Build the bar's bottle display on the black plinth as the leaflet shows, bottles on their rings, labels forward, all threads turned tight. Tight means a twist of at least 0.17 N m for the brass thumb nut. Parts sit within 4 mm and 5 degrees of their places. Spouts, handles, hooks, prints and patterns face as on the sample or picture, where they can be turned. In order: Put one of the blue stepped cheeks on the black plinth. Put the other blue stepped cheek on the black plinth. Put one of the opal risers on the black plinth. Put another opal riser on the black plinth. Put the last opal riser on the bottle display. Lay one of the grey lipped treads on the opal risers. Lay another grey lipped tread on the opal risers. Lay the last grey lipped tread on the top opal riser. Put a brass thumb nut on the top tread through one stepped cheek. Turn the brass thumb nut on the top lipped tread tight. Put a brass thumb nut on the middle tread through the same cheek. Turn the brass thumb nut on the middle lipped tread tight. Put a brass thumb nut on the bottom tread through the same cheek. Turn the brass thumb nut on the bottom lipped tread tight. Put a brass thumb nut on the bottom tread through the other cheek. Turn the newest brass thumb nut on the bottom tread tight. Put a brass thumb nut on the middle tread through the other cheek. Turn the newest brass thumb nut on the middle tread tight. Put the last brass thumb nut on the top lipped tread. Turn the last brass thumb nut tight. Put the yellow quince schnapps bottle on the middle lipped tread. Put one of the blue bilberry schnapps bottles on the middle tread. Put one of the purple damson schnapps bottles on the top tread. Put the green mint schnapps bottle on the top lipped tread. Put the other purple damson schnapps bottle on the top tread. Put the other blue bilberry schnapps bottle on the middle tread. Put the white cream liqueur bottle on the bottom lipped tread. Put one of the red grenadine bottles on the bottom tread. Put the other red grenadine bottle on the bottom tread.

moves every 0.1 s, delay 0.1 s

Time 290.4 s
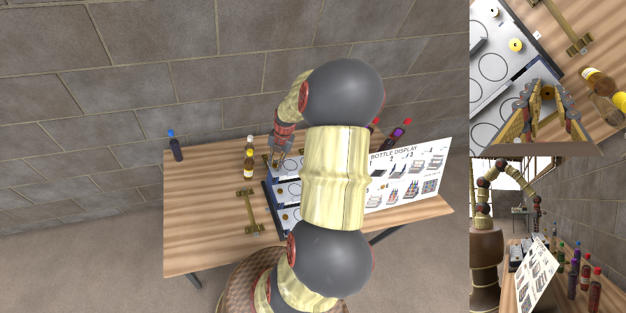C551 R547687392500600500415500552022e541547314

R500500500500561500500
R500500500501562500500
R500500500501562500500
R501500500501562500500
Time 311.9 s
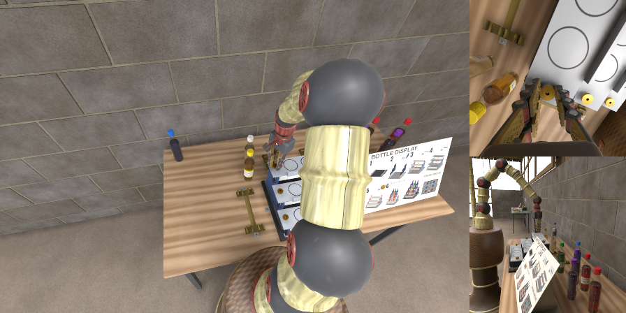C551 R547688391500600500554500416022e542548314

R500498498500561499500
R500498498500561499500
R500498498500562500500
R500498498501562500500
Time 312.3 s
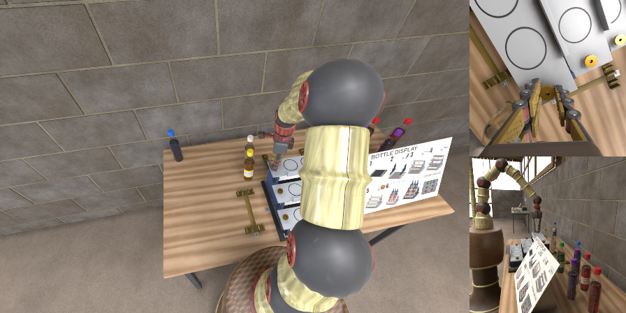C551 R547688391500600499469499405022e541548314

R499498498501563500500
R500498498500563500500
R500498497500559500500
R500498497500538499500
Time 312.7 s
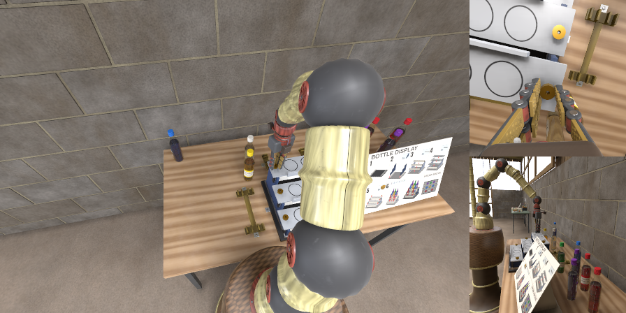C551 R547688391500600500407500464022e541547314

R500498497499517499500
hold
R500498499500501500500
hold
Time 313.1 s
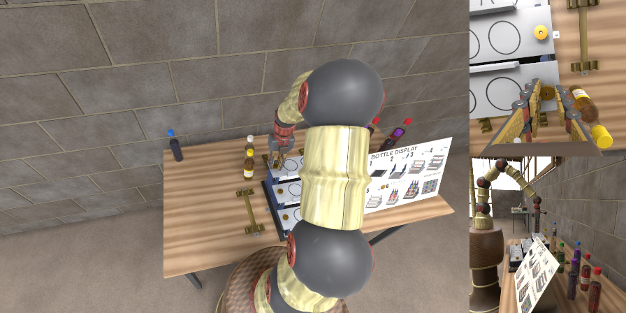C551 R547688391500600499401500487022e541548314

hold
R500498499500500500512
hold
hold
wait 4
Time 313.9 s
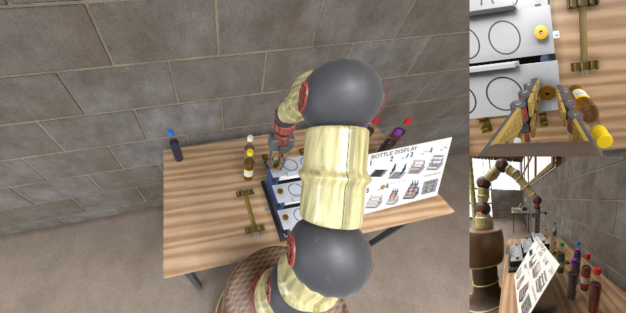C551 R547688391500600500401500487028e541548314

hold
R499497498
R500491498
R499485499500499500500
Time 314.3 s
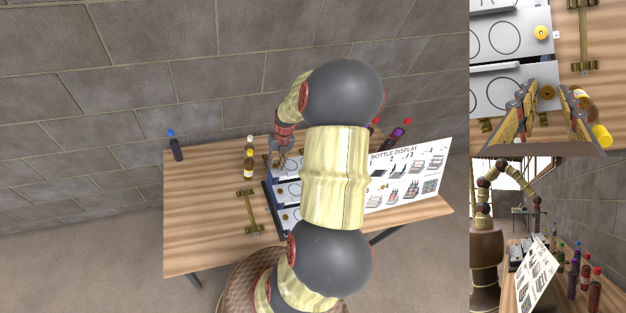C551 R547688391500600499401500487034e541548314

R495479502500494500500
R490478506500487500520
R484482511500476500500
R481488513500466500500
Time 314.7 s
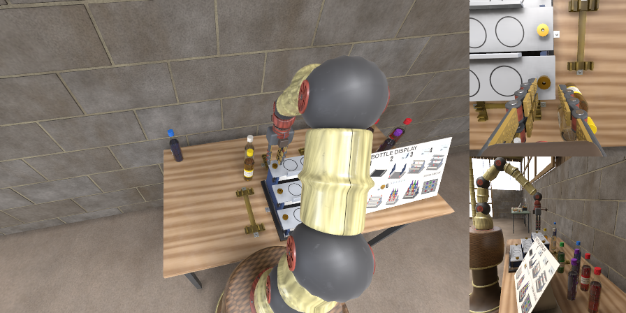C551 R544680393500600500404500474034e540545311

R480493513500461500500
R481494512500459500500
R483495512500458500500
R484497511500458501500
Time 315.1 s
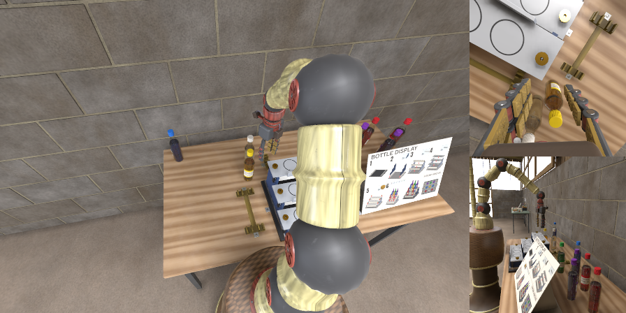C551 R536677399501600499434500425054e537546314

R483498511500458501500
R482498512500459500500
R482498513500460500500
R482499512500461500500
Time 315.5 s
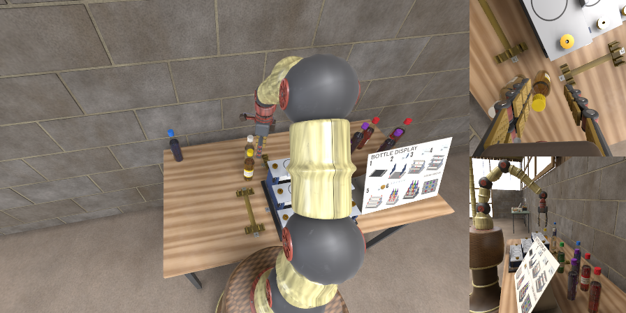C551 R529677405501600499489499401054e534548318

R483500511500467501500
R484501510501474501500
R489503507501483500500
R493504504500490500500
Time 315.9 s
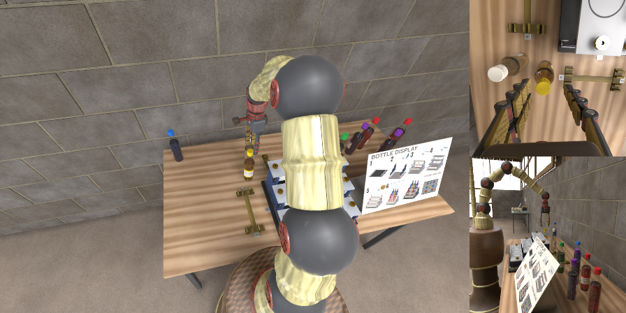C551 R522678410501600500533499406054e532550322

hold
R499500499
hold
hold
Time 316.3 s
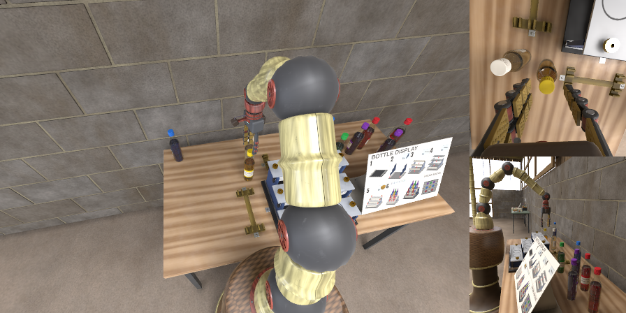C551 R521680410501600499539499408054e531551324

hold
hold
R499504500501500500500
R498510501
R499516500
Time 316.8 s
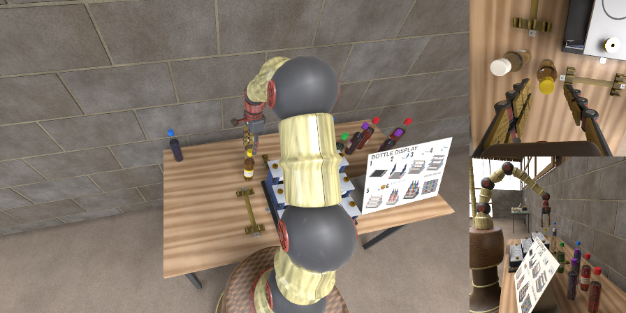C551 R521680411500600500538500408054e531552324

R499518499
R500516498
R500511498
R500504499
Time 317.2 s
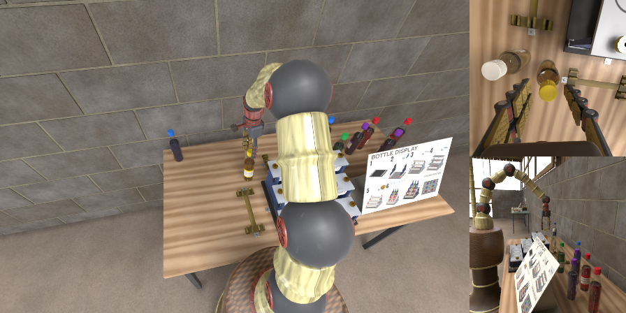C551 R520688411501600500538500408054e530555327

R500500498
hold
R500498499500500500462
hold
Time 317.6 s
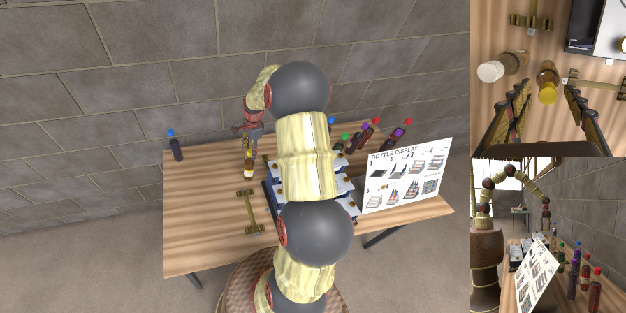C551 R520690411500600500538500408054e530555328

hold
hold
hold
hold
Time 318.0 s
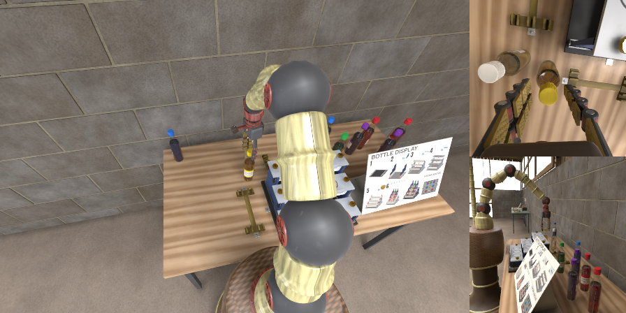C551 R520690411500600500538500408053e530555328

hold
hold
hold
hold
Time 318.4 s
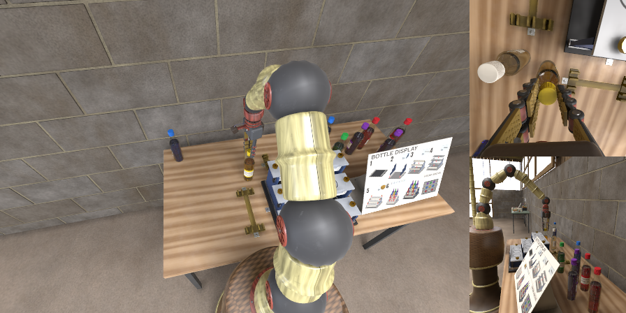C551 R520690411500600500538500408027e530555328

hold
hold
hold
hold
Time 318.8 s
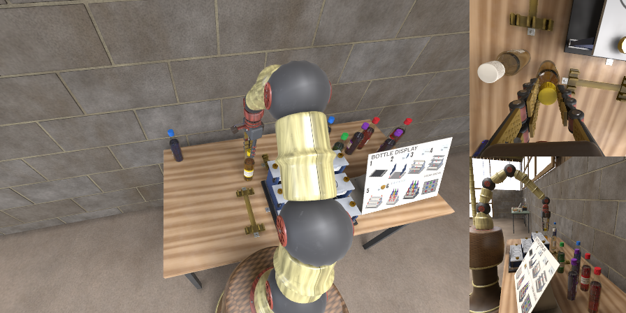C551 R520690411500600500538500408027e530555328

hold
hold
R500491498
R499482497
R499466495
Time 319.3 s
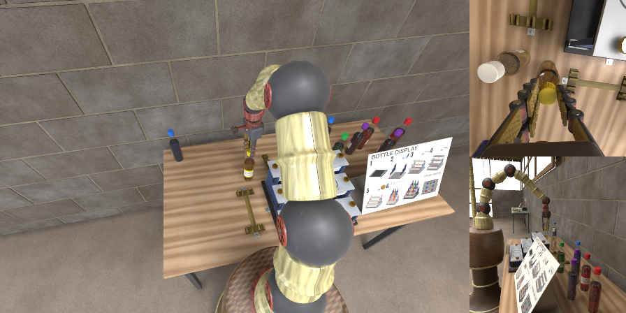C551 R521688410500600499538499408027e530554326

R499451489501499500500
R500444478
R500445468501499500500
R501451458500498500500
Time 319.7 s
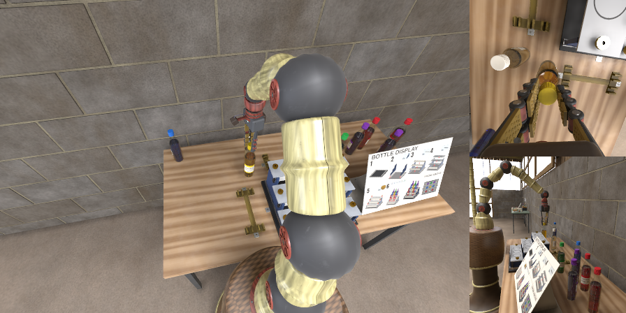C551 R520672406500600500539500408027e531547316

R503456451500497500500
R509463445499496500500
R515468442499495500500
R525473444499495500500
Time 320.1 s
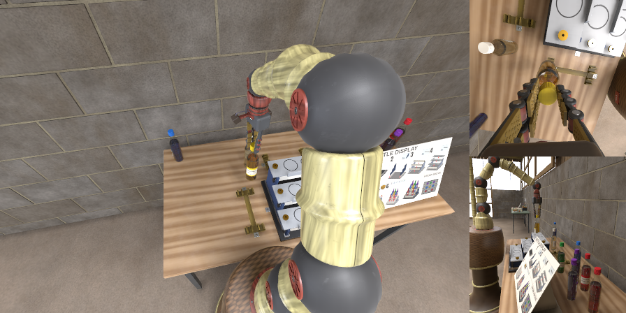C551 R522654387500600501543501410027e534537293

R534477450499495500500
R547481463499495500500
R556484476499494499500
R563486491500494499500
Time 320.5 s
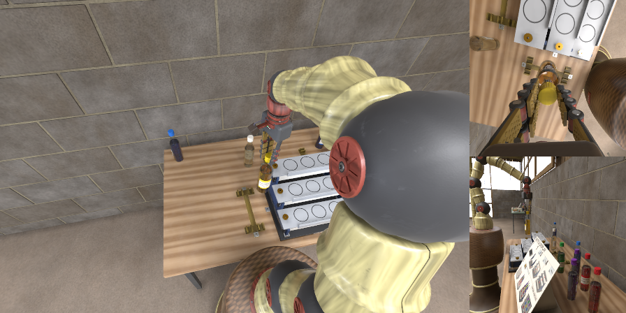C551 R536645368499600501550501413027e538533272

R565488501500494499500
R566490510500494499500
R566492515500495498500
R564497518500496498500
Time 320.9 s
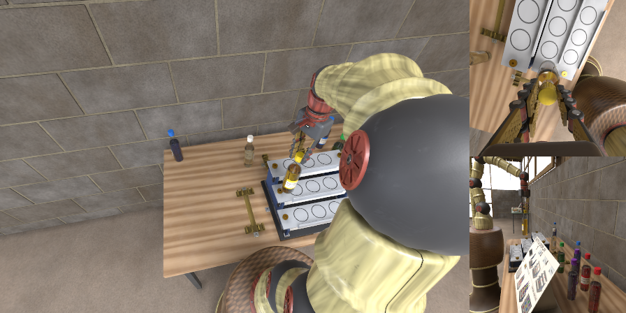C551 R562641367499600500558501418027e539533273

R559503517500496499500
R547511514500497499500
R534516510
R518515505501499499500
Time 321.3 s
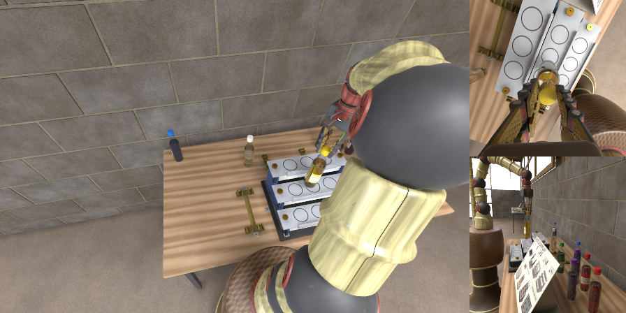C551 R587644375499600500562500422027e547535287

R507511501
R501504499
hold
hold
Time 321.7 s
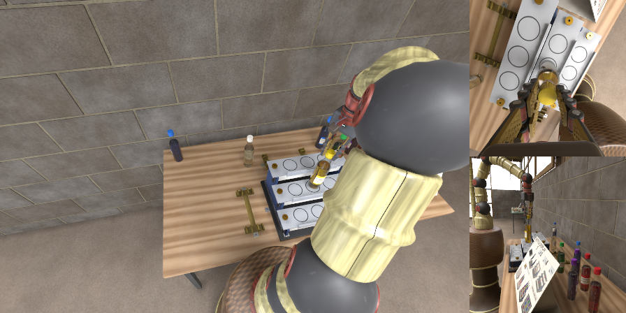C551 R590649376500600501563500422027e548536289

hold
R501501499
R501504499
R500506499
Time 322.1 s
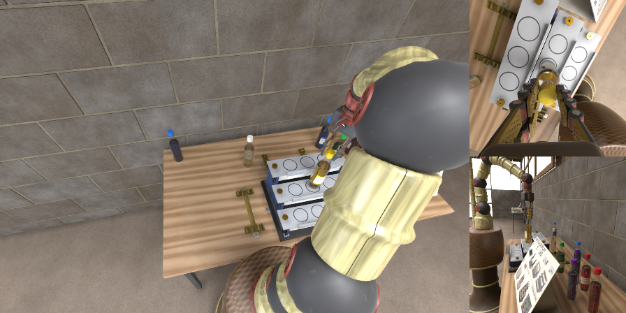C551 R590650376500600501562500422027e549536290

R500504499
R500503499
R500502498
hold
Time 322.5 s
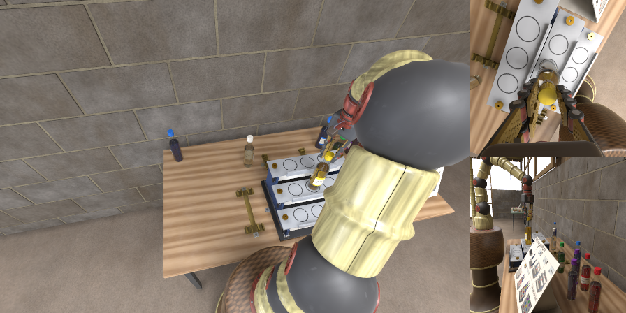C551 R591653376500600501562500422027e549537291

hold
R500502498499500500520
hold
hold
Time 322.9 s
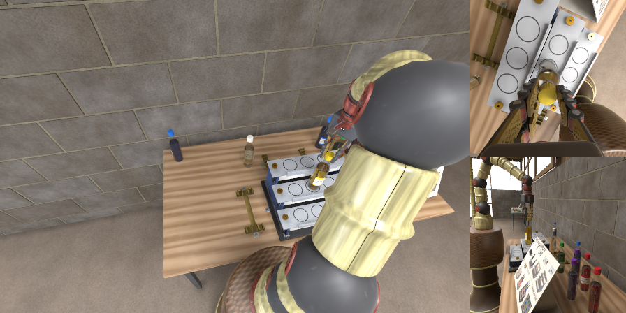C551 R591653377500600501562500422027e550537292

hold
hold
hold
hold
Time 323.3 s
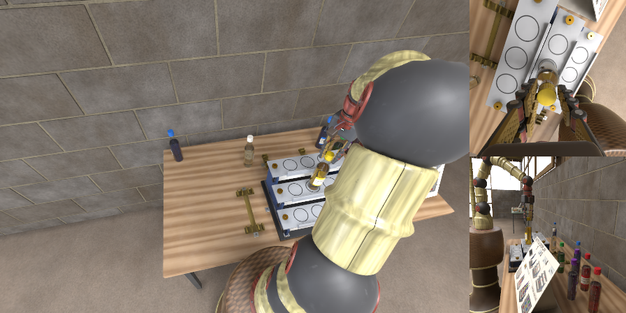C551 R591654376500600500562500422036e550537292

hold
R499494498
R499488499
R498480499
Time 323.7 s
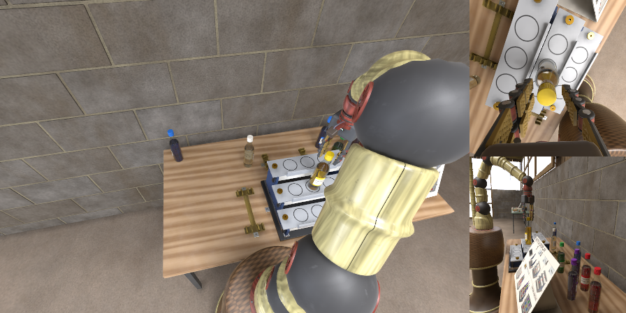C551 R591653376500600500562500422047e550537292

R496474500501499500500
R487473503500496500507
R474478509500491500500
R460488515500485500500
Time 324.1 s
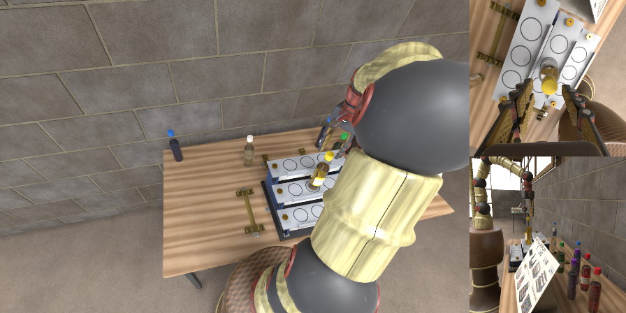C551 R587643378500600500566500425047e546535289

R450496519500478500500
R445501521500474500500
R444504521500471500500
R445506521500469501500
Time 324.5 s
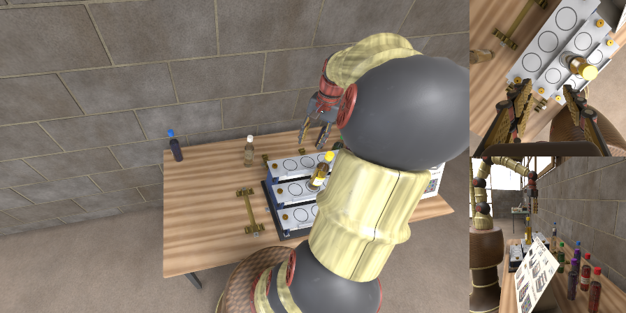C551 R569642385501600500584499445054e543535290

R447508520500468501500
R448510519500467501500
R449510519501466501500
R450510519501465501500
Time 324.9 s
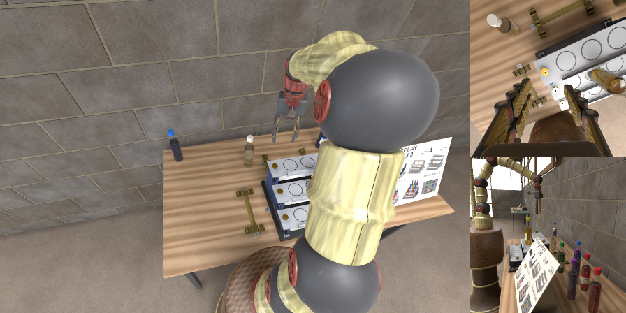C551 R546646394501600499599499489054e539537297

R451511519500464501500
R451511519500464501500
R452512519500464501500
R452512518501464501500
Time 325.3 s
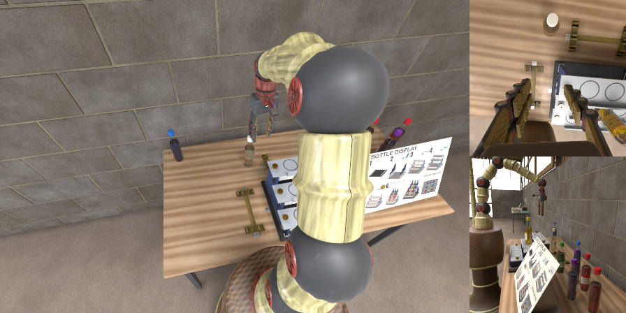C551 R525651402501600499592499540054e534540306

R453512518501464501500
R453511518500463501500
R453512518500463501500
R453512518500464502500
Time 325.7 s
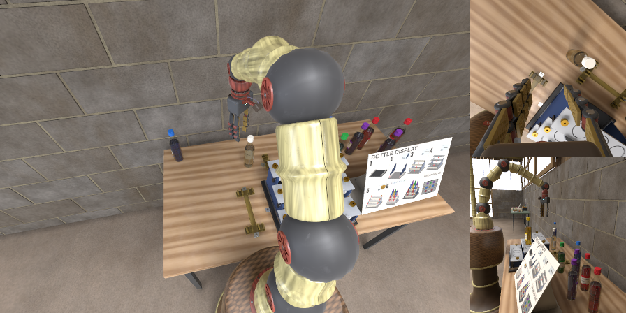C551 R505656410501600499559500581054e526545316

R453512518501464502500
R453512519501464501500
R452512518501465501500
R452513519500465501500
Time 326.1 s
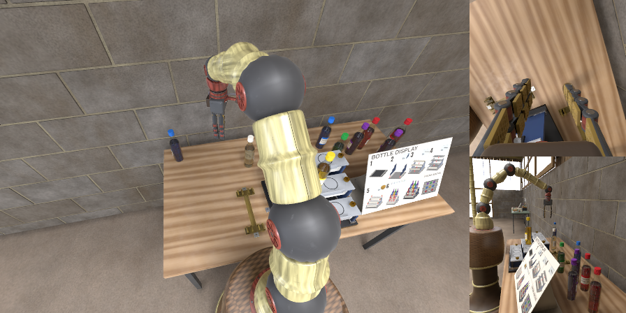C551 R485662418501600499509501600054e517553326

R451513519500466501500
R450513520501466501500
R450513520501467501500
R449513520501468501500
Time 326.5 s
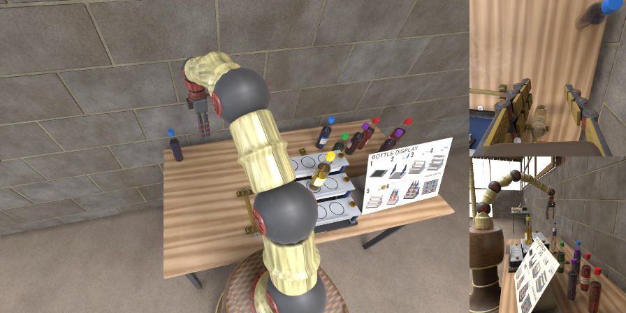C551 R464668426501600499459502591054e506564336

R448513521501470501500
R448513520501472501500
R450513520500475501500
R455512518500479501500
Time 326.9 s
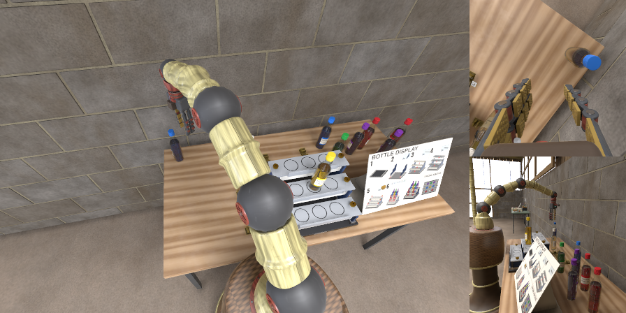C551 R439675436502600499420502560054e489586348

R462511516501484502500
R472507512501489502500
R483503507501493501500
R492501503501496501500
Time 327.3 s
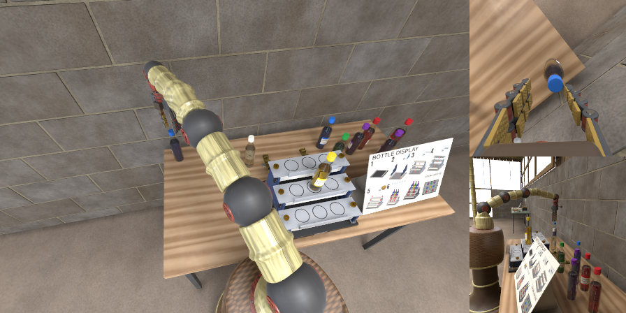C551 R425679441501600499410502543054e482603353

hold
hold
hold
hold
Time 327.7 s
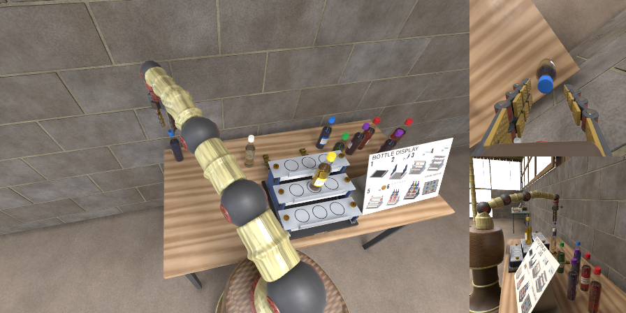C551 R422680443501600499408501539054e480609355

hold
R504499497
R506499496
hold
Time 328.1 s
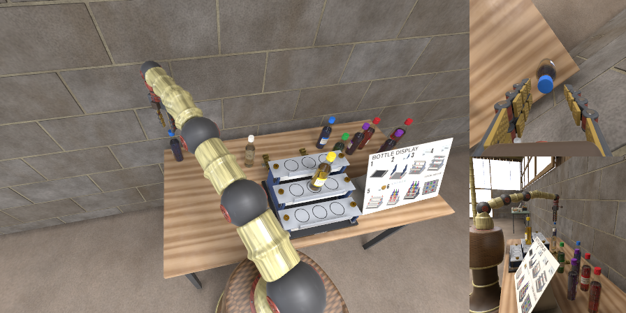C551 R422680443500600499408501539054e480608355

R504498496
hold
hold
R503501497500496500500
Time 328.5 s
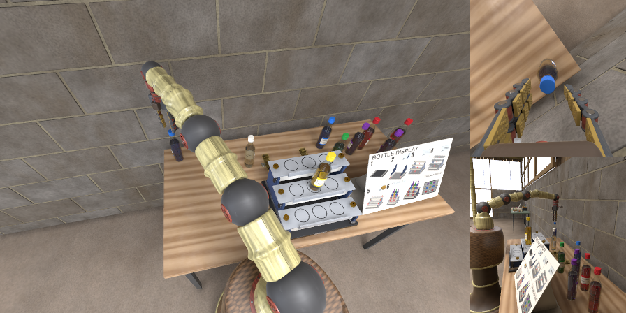C551 R422680442500600499408501539054e480606354

R503503497500492500500
R503506497500490500500
R503509497500490501500
R503513497500493501500
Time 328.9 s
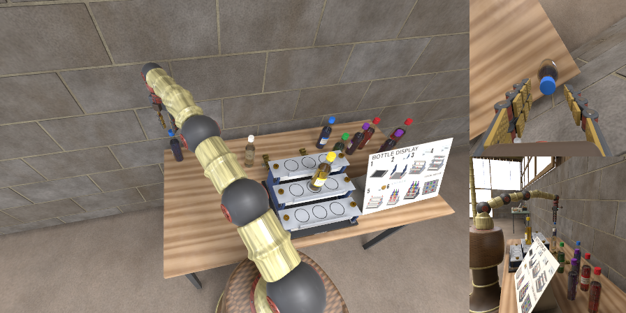C551 R422682442501600499405501531054e480607354

R503515498
R502514498
R502510498
R502504498
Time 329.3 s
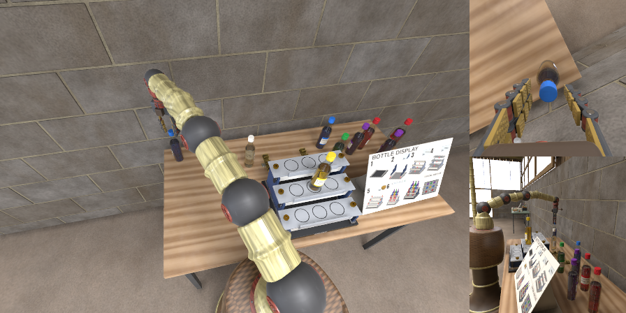C551 R422688442500600499403500525054e480608354

hold
R503498498501500500462
hold
R502498498500500500500
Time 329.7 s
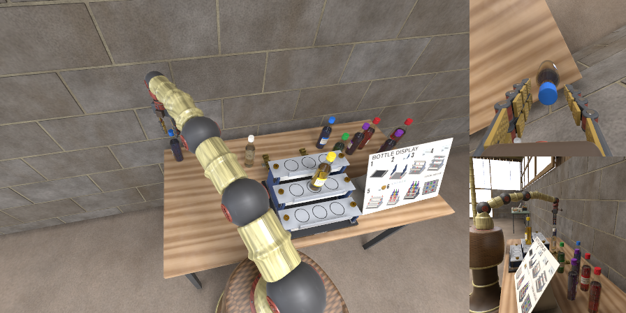C551 R423690442500600500403500525054e481607354

hold
hold
hold
hold
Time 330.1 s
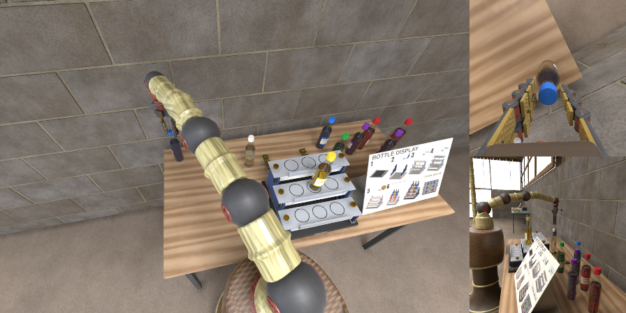C551 R422690442500600500403500525035e480608354

hold
hold
hold
hold
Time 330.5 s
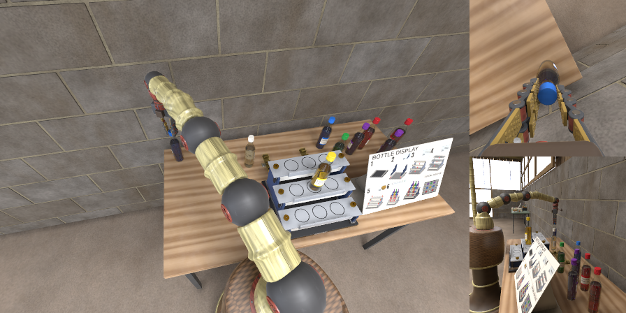C551 R422690442500600500403500525027e480608354

hold
hold
hold
hold
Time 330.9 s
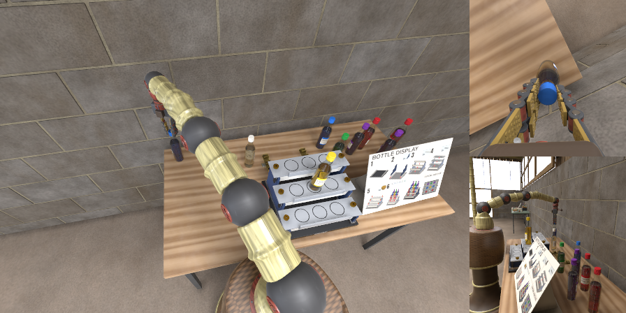C551 R422690442500600500403500525027e480608354

hold
R502497498
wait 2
R503491498
R506484496500502500500
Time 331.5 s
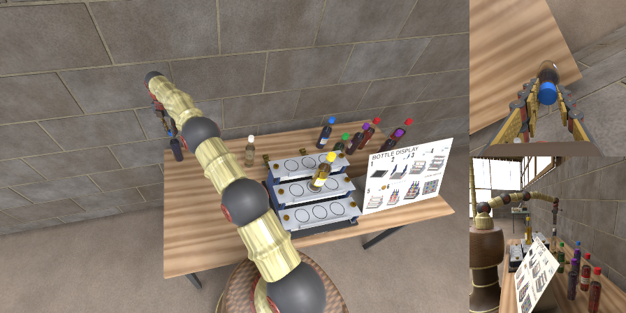C551 R422690442501600499403501525027e480608354

R516475491500507500500
R528471484501512501500
R537468479501517501500
R542471475499521500500e520457485
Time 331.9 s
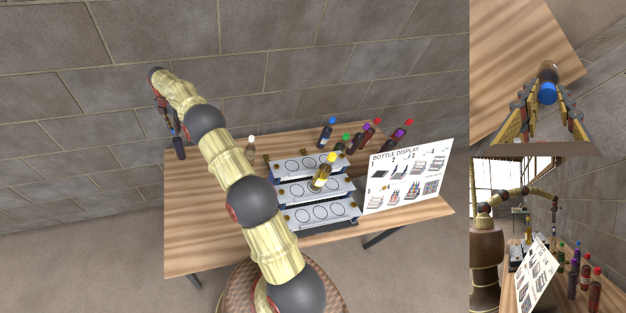C551 R430682437499600501407499537027e486594349

R542475474498525499500e520462485
R543478473499529499500e522463481
R544479470499532499500e523465478
R544479468499534500500e523468478
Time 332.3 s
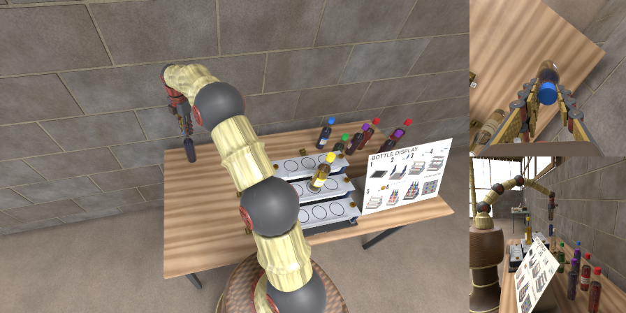C551 R448674427500600501428499569027e496572340

R543479470499536500500e522472479
R542481471499537499500e521476479
R540482471499537499500e520478479
R539483471499537500500e520480479
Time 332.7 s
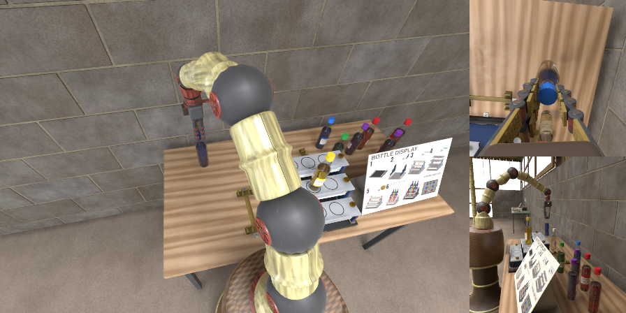C551 R465667415500600501473499596027e507557328

R538483472499538500500e519482479
R538484472499538500500e518483478
R537484472499538499500e517484477
R537484473499539499500e517486478
